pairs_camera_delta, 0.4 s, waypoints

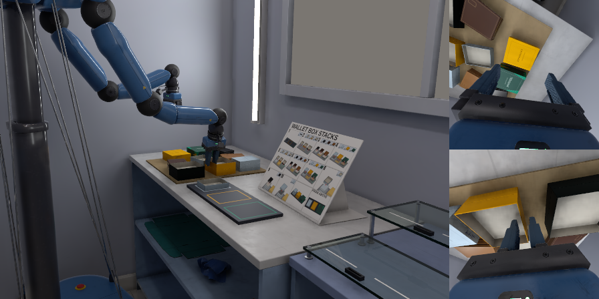R -61 56 1875, -15 87 47, -88 10 -46, 24. L -257 -158 2072, -1 98 21, -65 -17 74, 94. Base. Camera 513, 1 -98 -21

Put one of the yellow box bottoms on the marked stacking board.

R: position x=+0 y=+1 z=-1 grip=-24 | L: position x=+0 y=+0 z=+0
